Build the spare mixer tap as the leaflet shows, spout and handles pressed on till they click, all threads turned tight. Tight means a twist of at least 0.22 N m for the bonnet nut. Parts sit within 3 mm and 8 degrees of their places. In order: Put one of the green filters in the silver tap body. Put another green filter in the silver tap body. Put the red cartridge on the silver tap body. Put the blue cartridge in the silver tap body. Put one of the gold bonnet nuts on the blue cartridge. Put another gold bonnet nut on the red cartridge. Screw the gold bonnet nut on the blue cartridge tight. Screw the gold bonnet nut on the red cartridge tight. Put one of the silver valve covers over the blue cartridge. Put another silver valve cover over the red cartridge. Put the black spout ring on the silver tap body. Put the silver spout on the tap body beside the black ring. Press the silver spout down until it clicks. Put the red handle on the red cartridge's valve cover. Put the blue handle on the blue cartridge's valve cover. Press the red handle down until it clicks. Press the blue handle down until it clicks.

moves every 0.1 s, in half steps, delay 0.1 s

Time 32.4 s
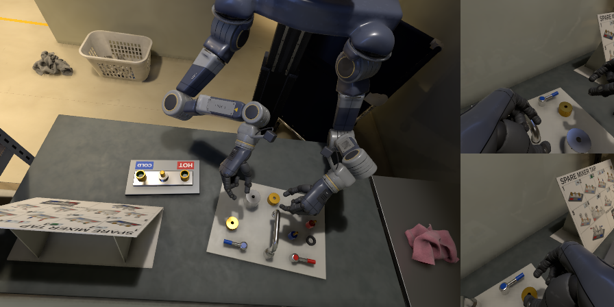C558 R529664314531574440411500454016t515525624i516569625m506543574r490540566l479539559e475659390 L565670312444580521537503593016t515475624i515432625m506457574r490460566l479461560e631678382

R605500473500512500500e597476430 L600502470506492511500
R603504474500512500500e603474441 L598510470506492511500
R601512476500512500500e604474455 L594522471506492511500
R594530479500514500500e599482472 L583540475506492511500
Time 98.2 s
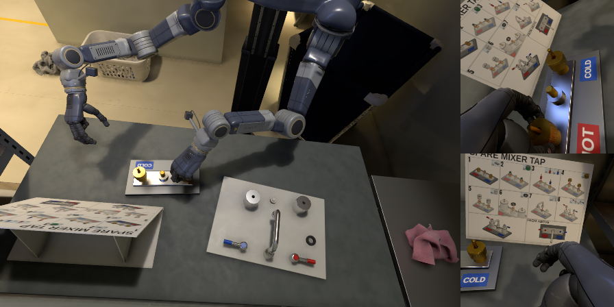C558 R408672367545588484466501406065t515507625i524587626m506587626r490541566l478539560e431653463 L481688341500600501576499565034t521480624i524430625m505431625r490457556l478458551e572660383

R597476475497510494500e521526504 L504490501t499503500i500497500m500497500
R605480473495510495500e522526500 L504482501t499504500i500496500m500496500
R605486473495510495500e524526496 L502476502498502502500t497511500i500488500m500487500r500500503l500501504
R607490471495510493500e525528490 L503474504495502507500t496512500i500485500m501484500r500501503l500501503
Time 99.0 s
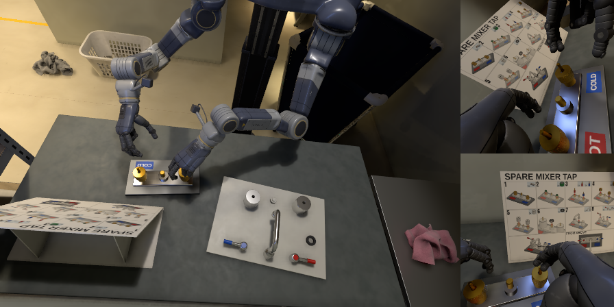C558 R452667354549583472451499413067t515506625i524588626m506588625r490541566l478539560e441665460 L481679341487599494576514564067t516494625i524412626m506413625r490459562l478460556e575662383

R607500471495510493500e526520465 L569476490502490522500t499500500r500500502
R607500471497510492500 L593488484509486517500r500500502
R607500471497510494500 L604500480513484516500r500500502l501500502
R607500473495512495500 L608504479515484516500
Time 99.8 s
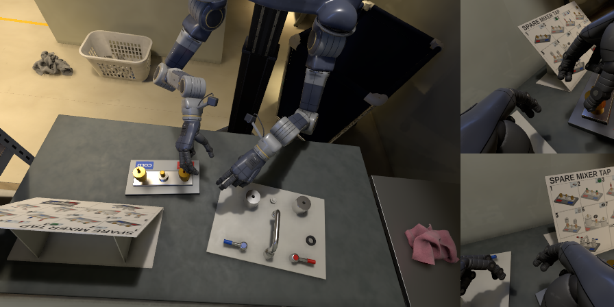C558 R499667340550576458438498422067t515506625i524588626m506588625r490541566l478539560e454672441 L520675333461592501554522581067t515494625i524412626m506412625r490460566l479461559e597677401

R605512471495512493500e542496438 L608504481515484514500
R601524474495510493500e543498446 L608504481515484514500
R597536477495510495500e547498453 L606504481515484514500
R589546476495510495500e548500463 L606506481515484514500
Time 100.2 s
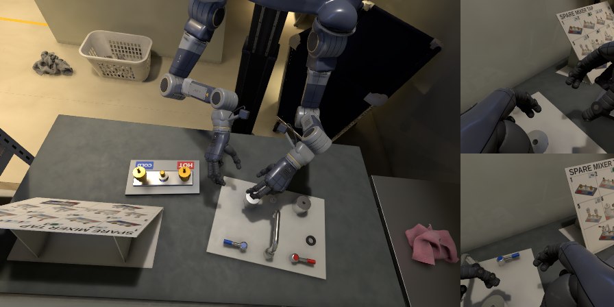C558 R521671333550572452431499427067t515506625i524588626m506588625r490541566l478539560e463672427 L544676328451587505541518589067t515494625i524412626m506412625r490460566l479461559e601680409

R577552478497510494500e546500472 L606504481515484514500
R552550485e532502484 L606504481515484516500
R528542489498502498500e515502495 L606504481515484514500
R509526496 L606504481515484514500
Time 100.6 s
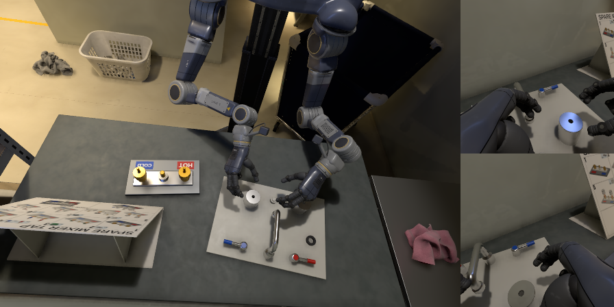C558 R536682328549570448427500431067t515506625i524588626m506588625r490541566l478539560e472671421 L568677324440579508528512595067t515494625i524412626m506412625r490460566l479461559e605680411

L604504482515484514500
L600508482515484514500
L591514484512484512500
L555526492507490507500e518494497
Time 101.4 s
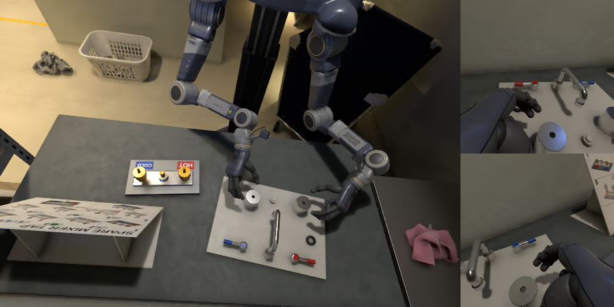C558 R537685328549570447427499431067t515506625i524588626m506588625r490541566l478539560e473672421 L595685318429570508512501599067t515494625i524412626m506412625r490460566l479461559e612678408

hold
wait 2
L496496503
R496498503 L494496503
L494498503
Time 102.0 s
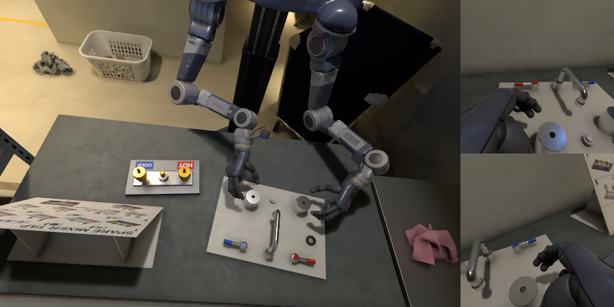C558 R537684328549570447427499431067t515506625i524588626m506588625r490541566l478539560e473672421 L595685318429570508512501599067t515494625i524412626m506412625r490460566l479461559e612678408

R496500503
hold
hold
R507510495 L488510502
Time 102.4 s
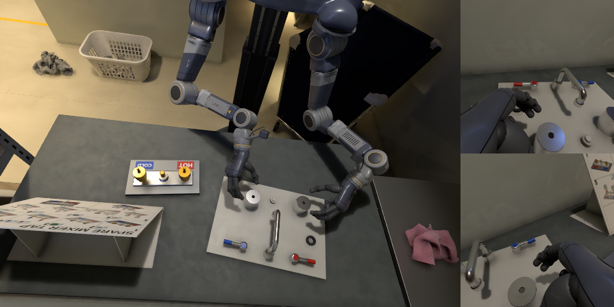C558 R536685328549570447427499431067t515506625i524588626m506588625r490541566l478539560e473672421 L594685318429570508512501599067t515494625i524412626m506412625r490460566l479461559e612678408

R516522487502498498500 L478522504502498502500
R518528485 L474528505
R514528487 L476528504
R509524492 L483524505
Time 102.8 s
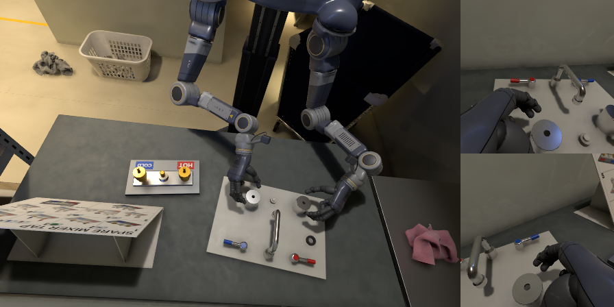C558 R539689325550570449428501431067t515506625i524588626m506588625r490541566l478539560e474671420 L591689318428569508511500599067t515494625i524412626m506412625r490460566l479461559e610679410

R506520497 L489520504
R502512502 L494510503
L496502503
hold
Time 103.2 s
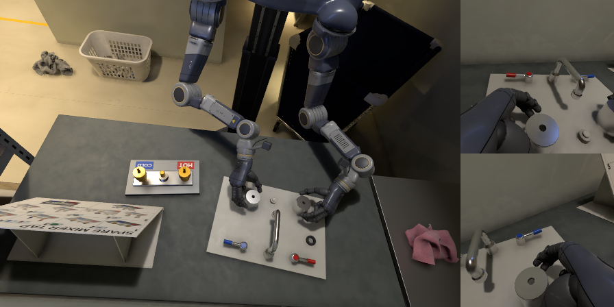C558 R541693324550569448428501431067t515506625i524588626m506588625r490541566l478539560e476672419 L588693319428569508511500599067t515494625i524412626m506412625r490460566l479461559e608680412

hold
Rt500503500i500497500m500496500 Lt500497500i500503500m500504500
Rt500504500i500496500m500495500 Lt500496500i500504500m500505500
Rm500495500 Lm500505500
Rt500504500i500496500m500495500 Lt500496500i500504500m500505500
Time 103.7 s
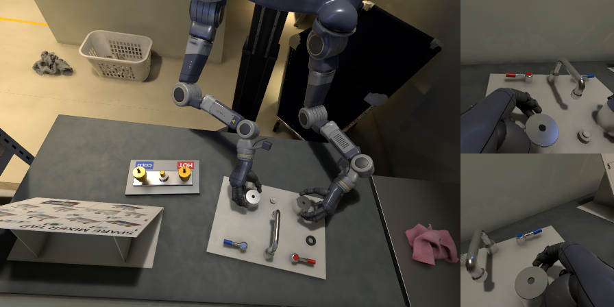C558 R541693324550569448428501431061t515508625i524585626m506584626r490541566l478539560e476672419 L588693319428569508511500599061t515492625i524415626m506416625r490460566l479461559e608680412

Rt500503500i500496500m500495500 Lt500496500i500504500m500505500
Rt500504500i500495500m500495500 Lt500496500i500504500m500505500
Rt500504500i500495500m500495500 Lt500496500i500505500m500505500
Rt500504500i500495500m500495500 Lt500496500i500505500m500505500
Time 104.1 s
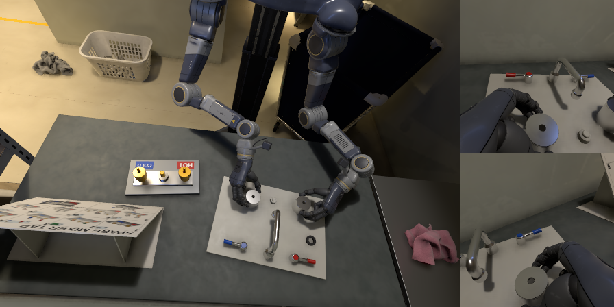C558 R541693324550569448428501431052t515512625i524580626m506578626r490541566l478539560e476672419 L588693319428569508511500599052t515488625i524419626m506422626r490460566l479461559e608680412

Rt500504500i500495500m500499500 Lt500496500i500505500m500505500
Rt500499500i500494500m500501500 Lt500501500i500506500m500500499
Rt500504499i500498499m500497499 Li500506500
Rt501511499i499495499m500494499r500500498l501501498 Lt500497499i500502499m500503499
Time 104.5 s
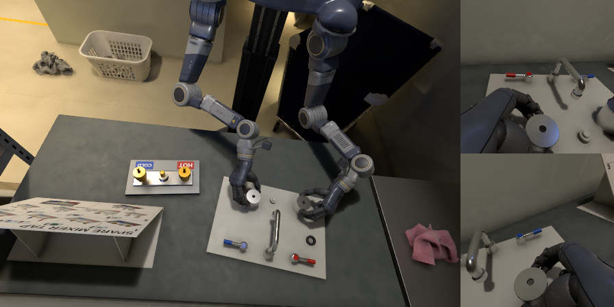C558 R541693324550569448428501431049t515512625i524576626m506577626r490541566l478539560e476672419 L588693319428569508511500599048t515488625i524425626m506424625r490460566l479461559e608680412

Rt501519497i499493498m500491497r500500497 Lt500488499i499503499m500506499r500500498l500500499
Ri499492499m500492498l501500497 Lt501481497i499506498m500509498r500500497l500500497
R498494502t501519497i499491499m500490498r500500497l501500497 L498494502t501480497i499508499m500509498
R498476502r500500497 L498474502i499509499r500500497
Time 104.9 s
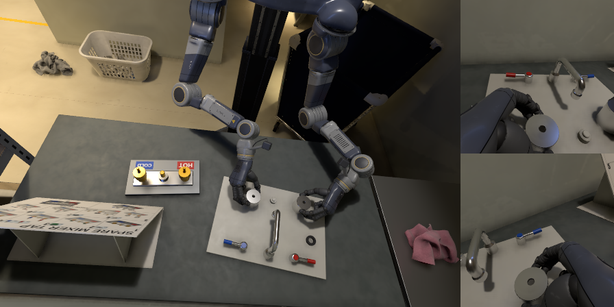C558 R541693324550570448428501431045t515515624i524576625m506575625r490541563l479539557e476672419 L588693319428569508511500599046t515486624i524425625m506425625r490460564l479461558e608680412

R494450503l500500498e491486483 L494450503m500510498r500500497l501499498
R483428505r500500497l500500498e483484483 L483428507l501499498
R467416508e479484487 L469414510r500500497l501499498
R455412512r500501497l500501498e474484490 L457408512r500500497l500500498
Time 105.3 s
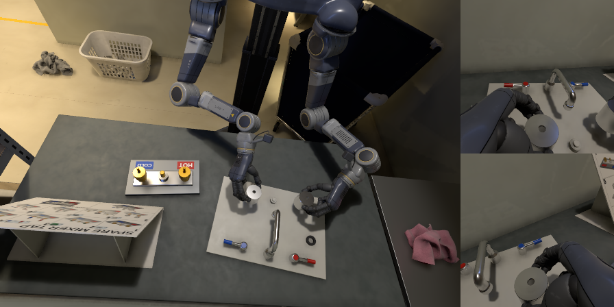C558 R538682324550569448428501431045t515515624i524576626m506575626r490540560l479539554e474670417 L586682319428569508511500599045t515485624i524426626m507425625r490460561l479460555e609679410

R448412513e470484493 L449406513
R438420515e467488500 L438416515r500499497l500500498
R428430517r500501498l500501498e463490507 L426430517
R416446521e457498522 L412450522
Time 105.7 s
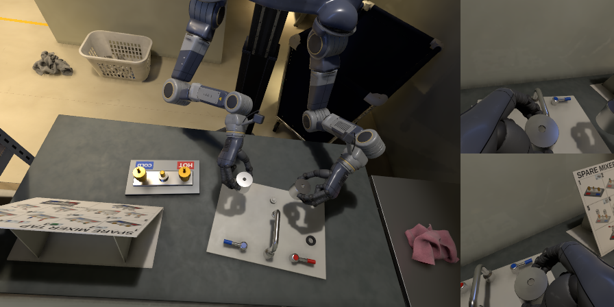C558 R526664327550569448428501431045t515515624i524576626m506575626r490541557l479540553e468667416 L574663322429570508511500599045t515486624i524426626m507425625r491460558l479460553e610677405

R407464523e458504538 L405466523r499499499l500499499
R401482524t502518497r499501499e460512552 L399484524
R399492524e466516559 L399494524
R401498526e472516562 L399498524r500498499l500499499
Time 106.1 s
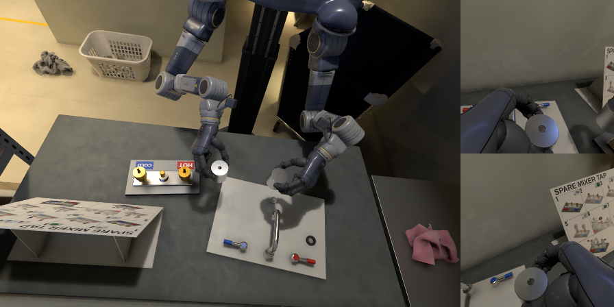C558 R505657331550569448428501431045t515515624i524576626m506575626r490542556l478541551e459667424 L552657327429570508511500599045t515486624i524426626m507425625r490459556l478459552e606677403

R401498524e476512561 L399498524
R401498524e480510556 L399500524
R401500524e481508552 L399500526
R401500524e482504548 L399498524
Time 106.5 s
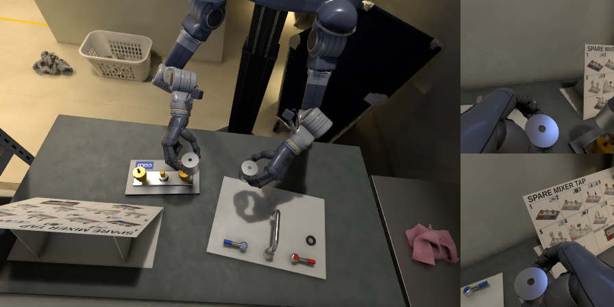C558 R483657337550569448428501431045t515515624i524576626m506575626r490542556l478541551e454671438 L530657332429570508511500599045t515486624i524426626m507425625r490457556l478458551e600677402

R401498524e483500544 L401498524
R401498524e484496537 L401506524
R401500524e484494533 L403516523500498502500
R403506523e486494533 L408526522
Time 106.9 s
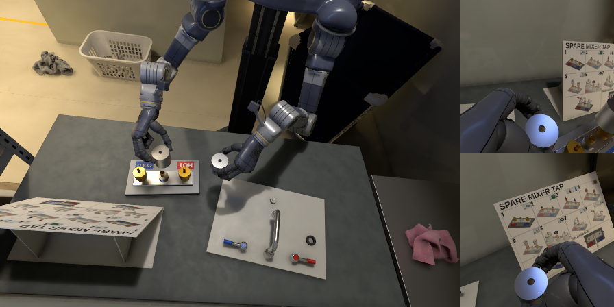C558 R461657342550569448428501431045t515515624i524576626m506575626r490542556l478541551e450671448 L507658337429570508511500599045t515485624i524426626m507425625r490457556l478458551e593675398

R405514523e487496531 L420534518
R408524522e493498528 L446538514
R422532518e498500523 L471534507
R455536508 L491520504
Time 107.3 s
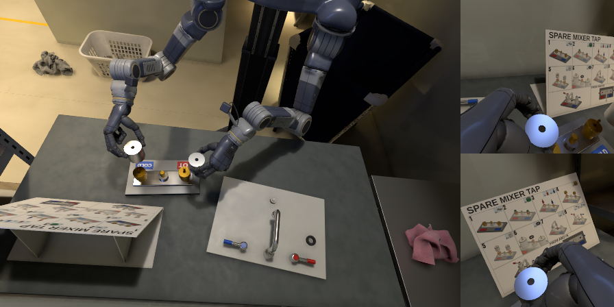C558 R439662346550569448428501431045t515515624i524576626m506575626r490542556l478541551e448670455 L491666340428569508511500599045t515486624i524426626m507425625r490457556l478458551e587675397

R487536498 L500506502
R502522498 L504498501
R504506499
R502498502500502500500
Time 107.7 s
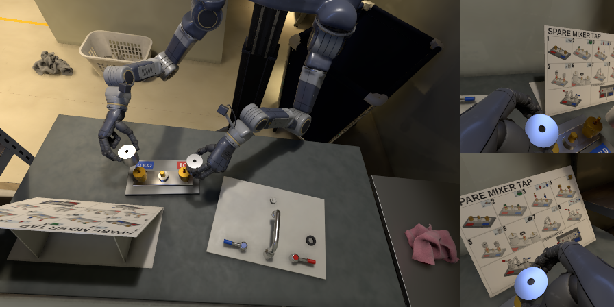C558 R435668346550569448428501431045t515515624i524576626m506575626r490542556l478541551e450672457 L490668340428569508511500599045t515486624i524426626m507425625r490457556l478458551e587675398

hold
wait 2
Lt502482498m499511497
R504498501 L504498501
R506496501t500518497m500490497r500501500 L506498501
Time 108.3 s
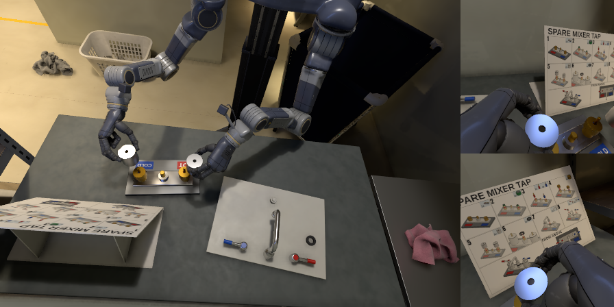C558 R435668346550569448427501431045t515515624i524576626m506575626r490542556l478541551e450672457 L490668340428569508511500599045t515486624i524426626m506425625r490457556l478458551e587675398

hold
hold
R502498502
hold
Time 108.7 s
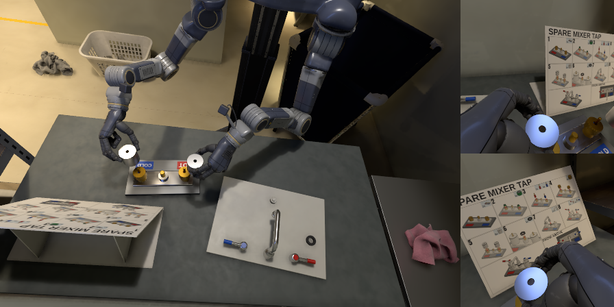C558 R436668346550569448427501431045t515515624i524575626m506575626r490543556l478541551e450672457 L491668340428569508511500599045t516486625i524426626m506426625r490457556l478458551e587675399

R508498497 L496500503
R520500484498500502500 L476500504498500498500
R526502475 L460502505
R528502475498500500500 L458502505
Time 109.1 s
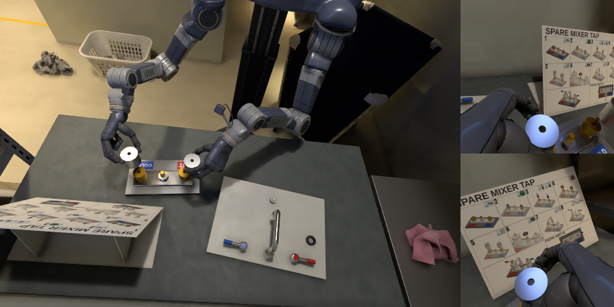C558 R438668344550569448428500431045t515515624i524575626m506575626r490543556l478541551e450672456 L487668340429570507511501599045t516486625i524426626m506426625r490457556l478458551e586675398

R523504480 L470504505500502498500t500481497i500507499m500510497
R514508489498500502500 L487508504
R506516499 L498516502
R503526504 L504528501
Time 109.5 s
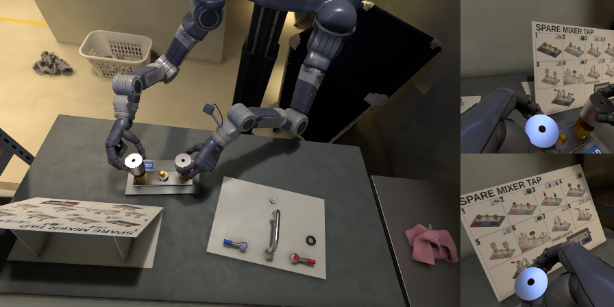C558 R442670339549569447428499431045t515515624i524575626m506575626r490543556l478541551e451672453 L481670341429570508512501599045t516486625i524426626m506426625r490457556l478458551e582673396

R501534504 L504536501
R502532502e507506507 L504532501
R502526502 L504526499
R502522502 L502524502
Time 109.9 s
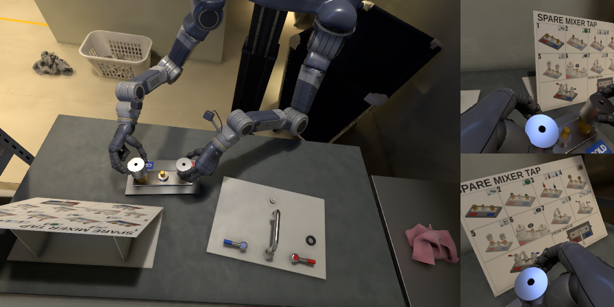C558 R442677340549569447428498431045t515515624i524575626m506575626r490543556l478541551e454674455 L481677341429570508512501599045t515486625i524426626m506426625r490457556l478458551e583675398

R502524502 L502522502
R502524502 L503524504
R502524502t502518498m499490497 L502526502
R500524502 L502524502
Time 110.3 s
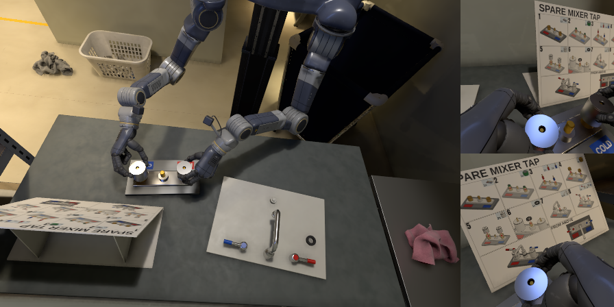C558 R442683340549569447428498431045t515515624i524575626m506575626r490543556l478541551e457676456 L481683341429570508512501599045t515486625i524426626m506426625r490457556l478458551e584676401

R502522502 L502522502
R502520502 L502522502
R502516502 L502518502
R503508504
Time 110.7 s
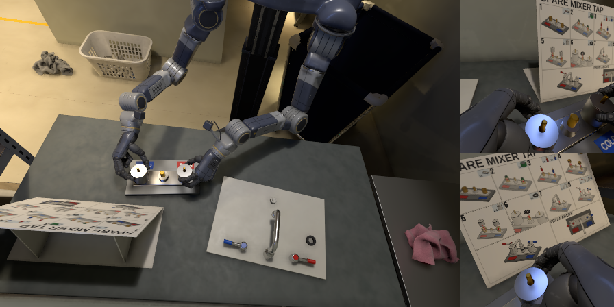C558 R441688340549569447427498431045t515514625i523575626m506575625r490543556l478541551e459677457 L481688341429570508512501599045t516486625i524426626m506426625r490457556l478458551e585677403

L504502501
L504502501500498500500
hold
Rt499519496i500491498 L502502502500500500500
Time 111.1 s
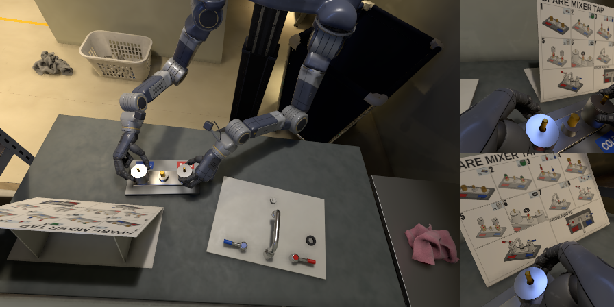C558 R442689340549569447427498431045t516514625i523575626m506574625r490543556l478541551e460677457 L481688341429570507511501599045t516486625i524426626m506426625r490457556l478458551e585678403

Rt499511498i500495499m500494498 Lt499489499i499504499m500506498
R502498500t500502500i500499500m500499500 L502500502t500498500i500501500m500501500
R502496500t500499500i499501500m500501500 L502498502t500501500i500499500m500499500
R502494502t500498500i499503500m500503500 L502496502t500502500i500497500m500498500
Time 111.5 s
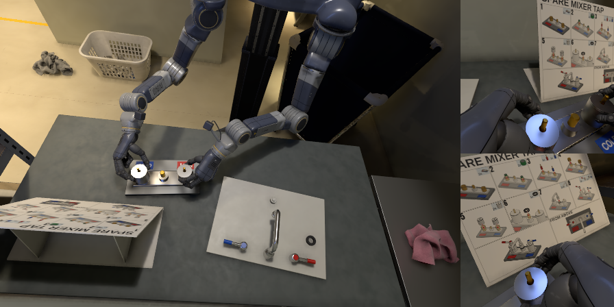C558 R442689340549569447428499431047t516513624i524576626m506575625r490543556l478541551e460677457 L481688341429570507511501599047t516487625i524426626m506425625r490457556l478458551e585678403

R502486502t500497500i500504500m500504500 L500486502t500503500i500496500m500496500
R502470502t500495500i500507500m500508500r500499501l500499501 L500466502t500505500i500491500m500492500r500501501l500501501e499490482
R502454502t499492500i500510500m500511500r500499502l501498503 L504448501t499509500i500488500m500489500r500501502l500500503
R500442502t499495500i500508500r500498506l501498505 L508438499t499505500i499491500r500502506l500501504
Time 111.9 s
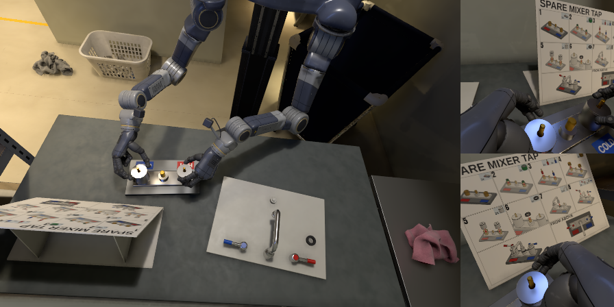C558 R442684340549569447427499431057t516509625i523582626m506581625r490543556l478541551e459677456 L481684341429570507511501599057t516491625i525419626m506419625r490457556l478458551e585677402

R494436509r500499504e464480492 L521436494500502498500r500501504l501502506
R476438523r500497504 L551452487499508494500t500499500r500503504
R458446536r500499505l500500502 L579470478497512492500r500501505l500501502
R443454547502498498500t500501500 L595482475496514491500l500500502
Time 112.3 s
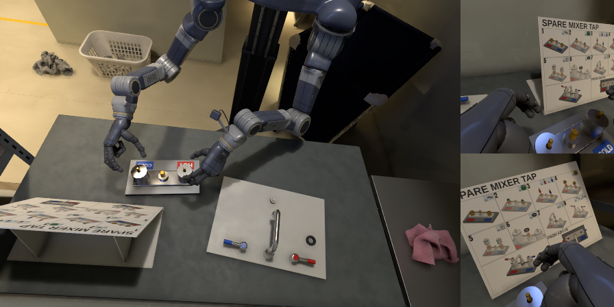C558 R437671343549569447427498431068t515505625i523588626m506588625r490540562l479539556e452673456 L489672338432572509515502599068t515495625i524412626m506413625r490460562l479460557e586675397

R436460554l500500502 L597488473496516489500
R433464557m501500500 L591490474496516489500r500500502
R431466555r500500501l501500502e472478523 L577492478496512491500r500500501
R431464555e468474524 L556494484497508494500l501501501
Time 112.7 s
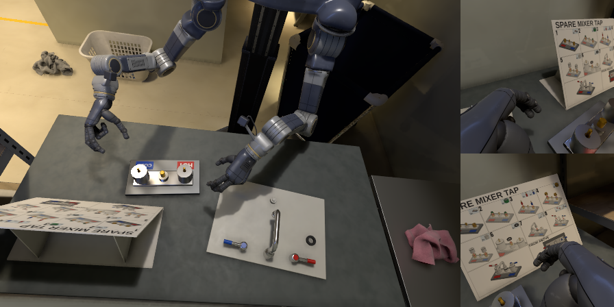C558 R423663354550569448428500431067t515506624i523588626m506588625r490540565l478539558e447670460 L509670332439578514526503597067t515494625i524412626m506413625r490460566l478460559e594675397

R432464555e469474520 L535496492499506496500
R440468549e474474515 L516498497
R450472541
R466480528502500500500
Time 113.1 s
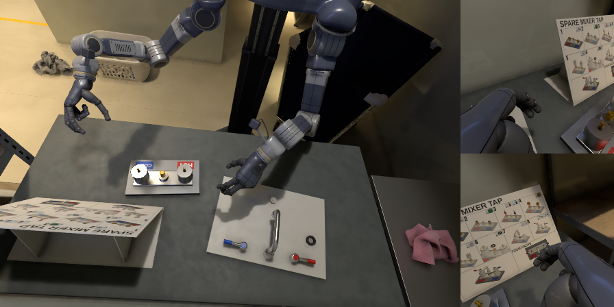C558 R408656366550569448428500431067t515506625i523588626m507588625r490540566l479539559e441664464 L516670331441579515529503596067t515494625i524412626m506413625r490460566l479461560e597675397

R483488517
hold
hold
R502498502
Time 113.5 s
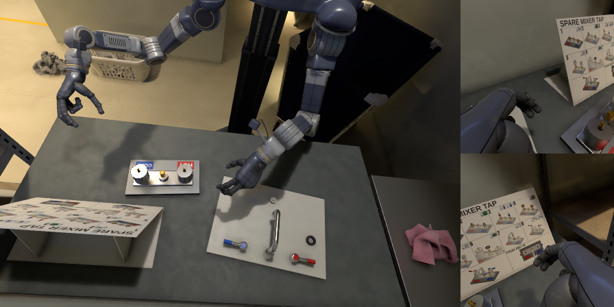C558 R405654369550570449428501431067t515506625i523588626m507588625r490540566l479539559e438661465 L515670331441580515529503596067t515494625i524412626m506413625r490460566l479461560e597675397

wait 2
Lt500503500i499496500m499509498
Lt500509500i496489500m499527486
Lt499515499i493485499m499541463
Lt500515498i493487498m501533456
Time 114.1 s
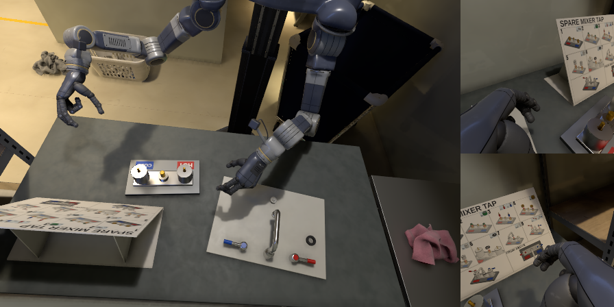C558 R404654369550570449428501431067t515506625i523588626m507588625r490540566l479539559e438661465 L515670331441580515529503596067t515500625i521405626m505431617r490460566l479461560e597675397

Li495493498m501517468
Lm501504483
hold
Lm500500496
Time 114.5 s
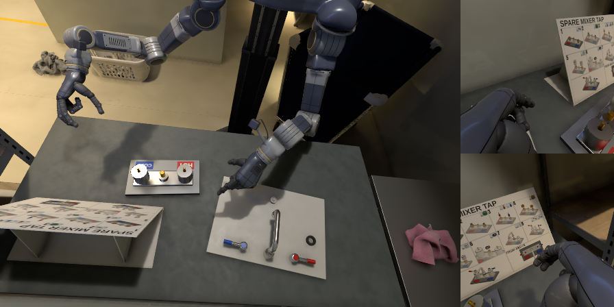C558 R404654369550570449428501431067t515506625i523588626m507588625r490540566l479539559e438661465 L515670331441580515529503596072t515512623i515395624m506456577r490460566l479461560e597675397

B502502500
B508510500
B518522499
B528532499
